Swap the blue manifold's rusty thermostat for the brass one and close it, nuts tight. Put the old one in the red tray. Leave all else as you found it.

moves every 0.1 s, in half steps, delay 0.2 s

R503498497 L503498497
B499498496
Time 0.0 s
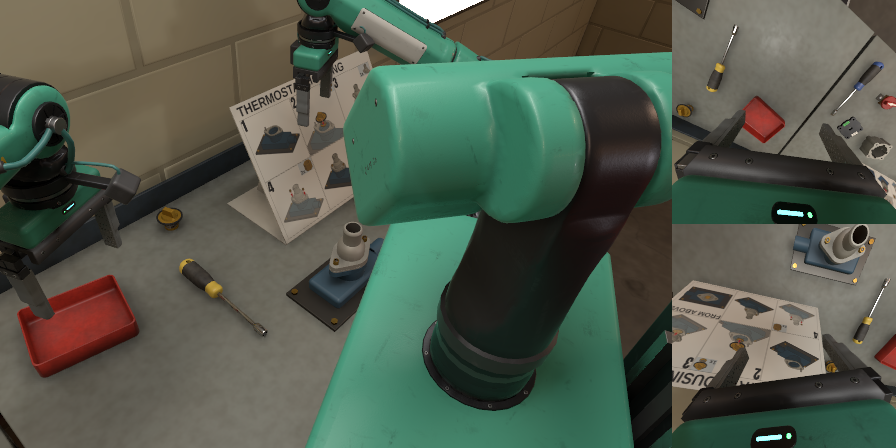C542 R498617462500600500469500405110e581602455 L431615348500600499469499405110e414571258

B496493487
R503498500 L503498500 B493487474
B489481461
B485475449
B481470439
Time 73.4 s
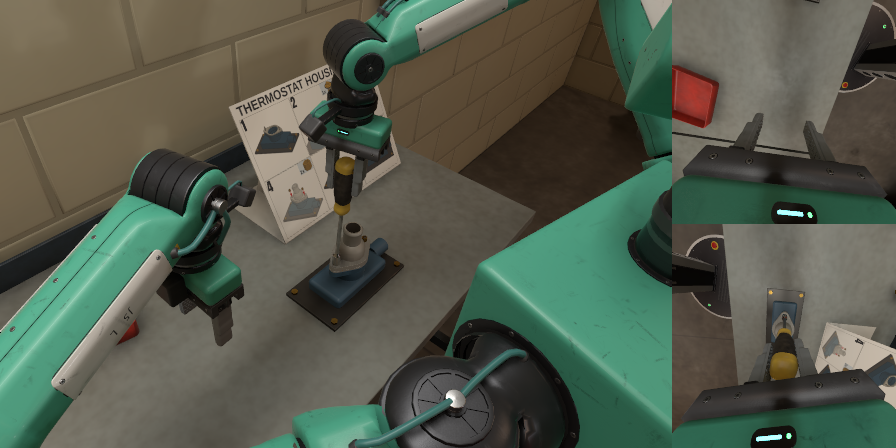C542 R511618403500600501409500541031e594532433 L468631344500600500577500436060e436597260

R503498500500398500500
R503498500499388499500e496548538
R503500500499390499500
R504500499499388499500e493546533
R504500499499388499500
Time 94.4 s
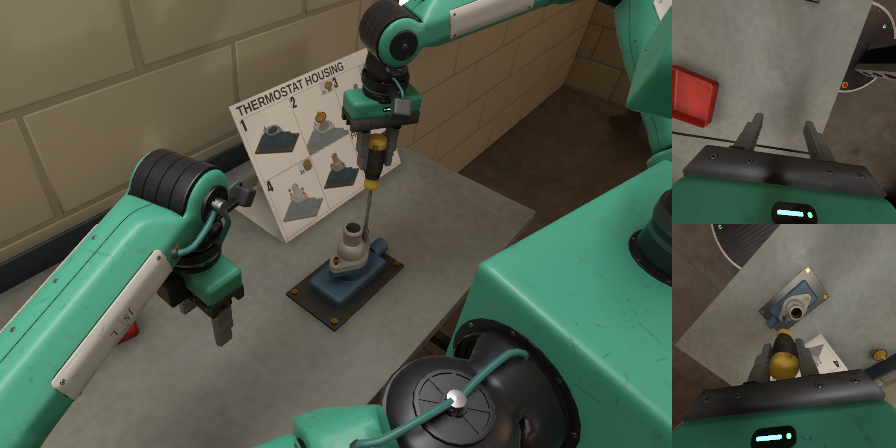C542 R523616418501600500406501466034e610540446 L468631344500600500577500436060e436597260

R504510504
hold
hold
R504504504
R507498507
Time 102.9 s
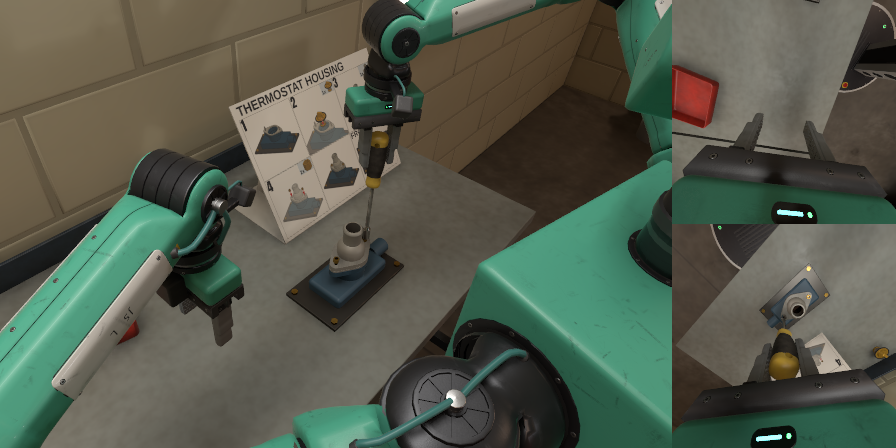C542 R524616419501600500406501467034e611540447 L468631344500600500577500436060e436597260

hold
R497498500
R490498510
R501498510
R516500504
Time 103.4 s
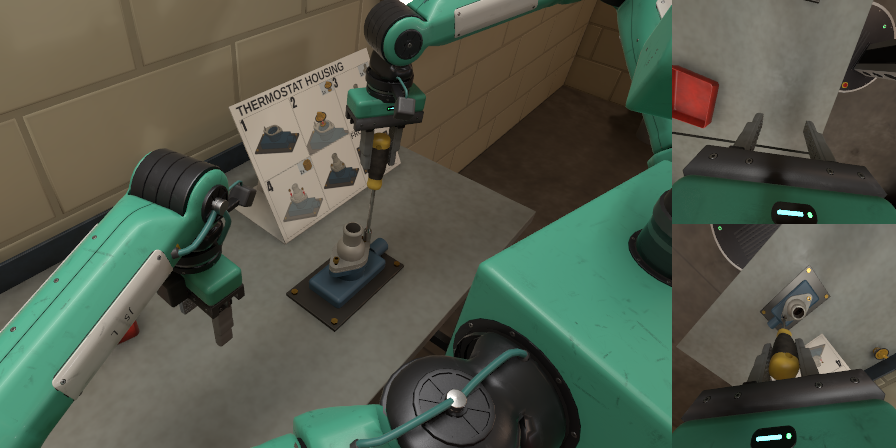C542 R524616419501600500406501466034e611541447 L468631344500600500577500436060e436597260

R514504497
R501508496
R496510496
hold
R501510499
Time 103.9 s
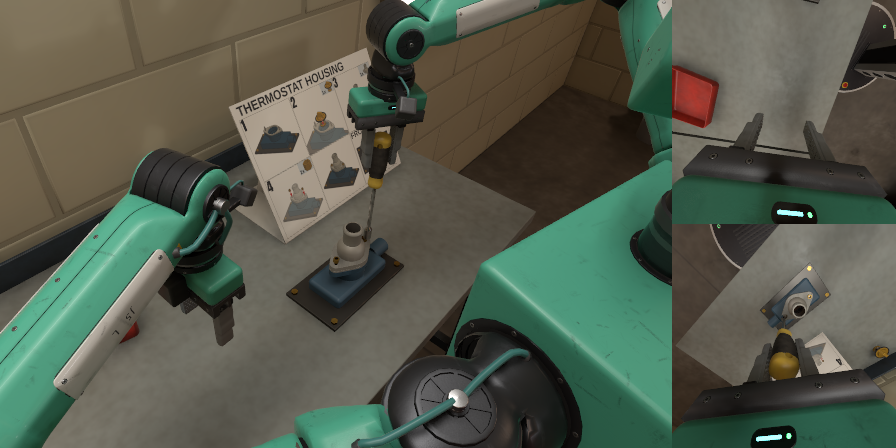C542 R525616419501600501406501467034e611540447 L468631344500600500577500436060e436597260

hold
R503508500
R501500499
R501490499
R503478497
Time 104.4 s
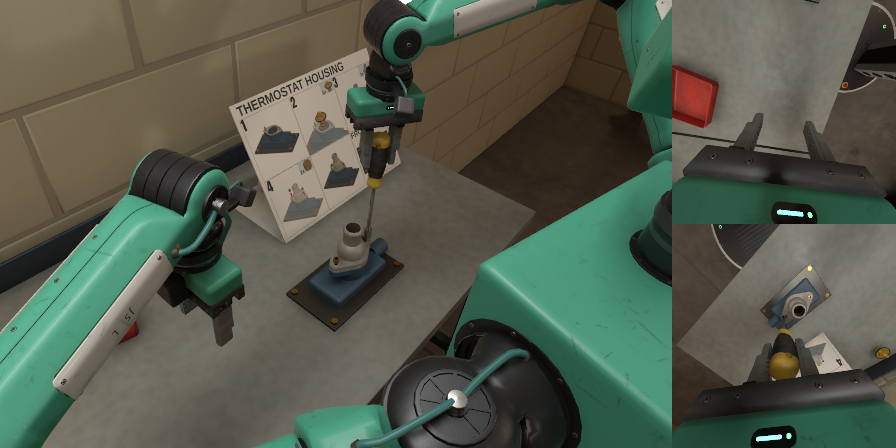C542 R525616419501600501406501467034e611541447 L468631344500600500577500436060e436597260

R504472499e504488493
R504482499
hold
hold
R503498500
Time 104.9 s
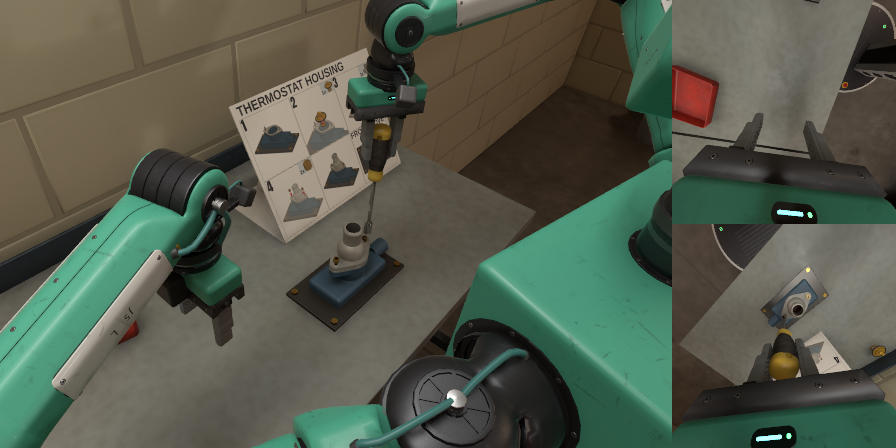C542 R525612419501600500406501467034e612539446 L468631344500600500577500436060e436597260

R503498500
R500504500501502501500
R497510500501504501500
R499514501
R500512500
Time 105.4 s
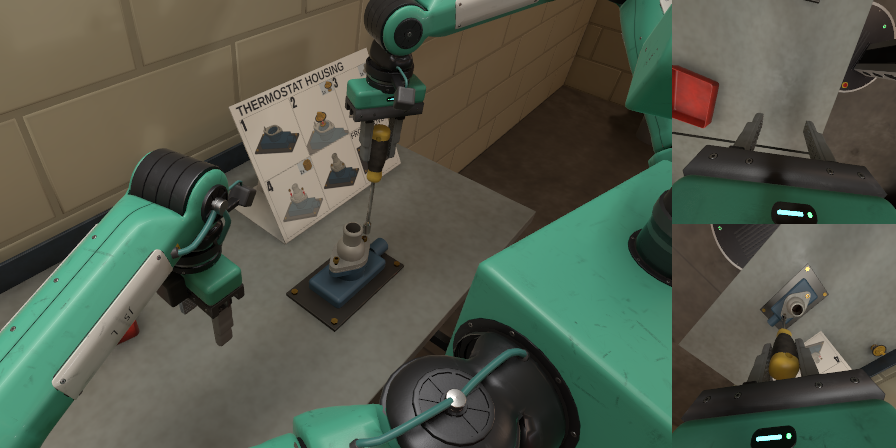C542 R524614419500600501405500468034e612539446 L468631344500600500577500436060e436597260

hold
R504500499
hold
hold
hold
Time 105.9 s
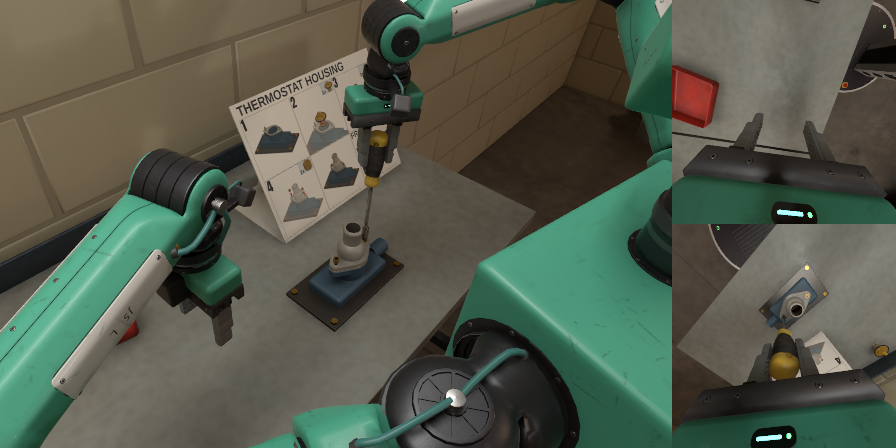C542 R524616419500600501405500468034e611540446 L468631344500600500577500436060e436597260

R504498499500498500500
R506500497
R506502497
R504504499
R503506500
R503508500
R503512500
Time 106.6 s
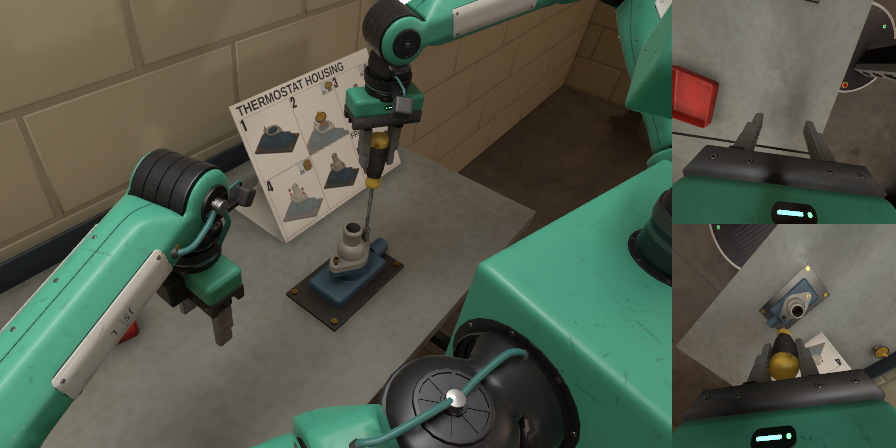C542 R524616419500600501405500467034e611540446 L468631344500600500577500436060e436597260

hold
hold
hold
hold
hold
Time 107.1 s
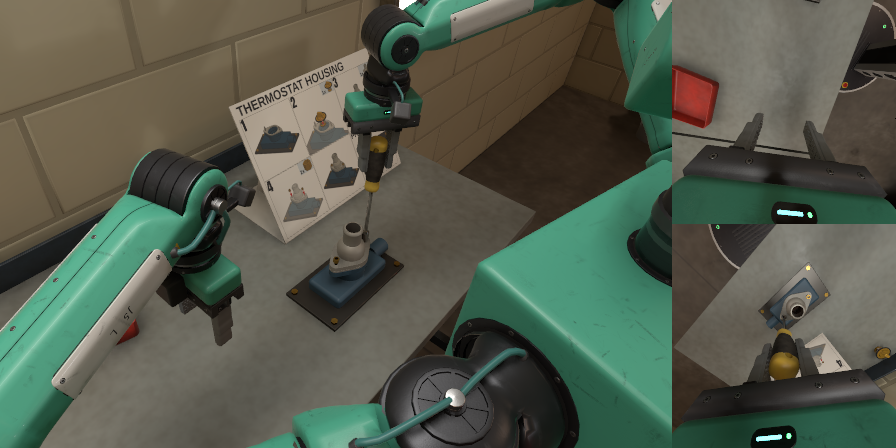C542 R524618419500600501405500467034e611541447 L468631344500600500577500436060e436597260

R503498500500456500500e497518511
R503498500499410499500
R504498501499390499500e499542527
R504500501499390499500
R504500499500388500500e497538523
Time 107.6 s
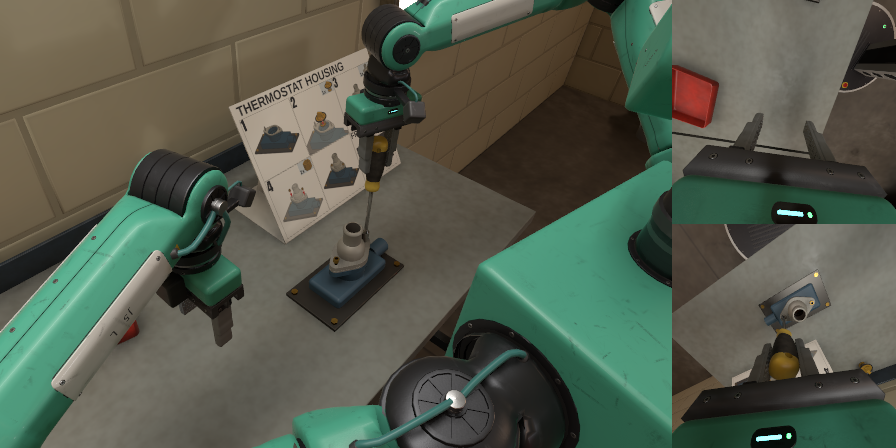C542 R524618419500600501427501432034e611546451 L468631344500600500577500436060e436597260

R504498499500388500500
R503498500500388500500e493536518
R503498500500390500500
R503500500500390500500e494534514
R503500500500390500500
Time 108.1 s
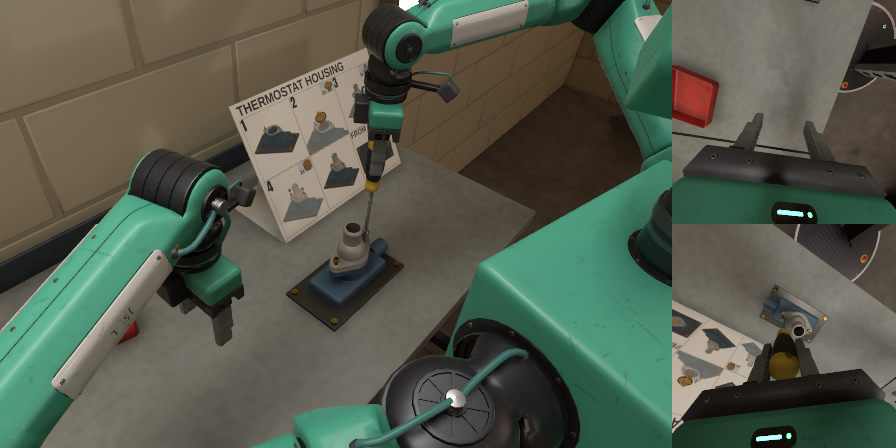C542 R524618419500600500520500402034e610556456 L468631344500600500577500436060e436597260

R503498500501388499500e493532513
R504498499501388499500
R504498499500390500500e493528510
R504498499500390500500
R503498500500390500500e493528507
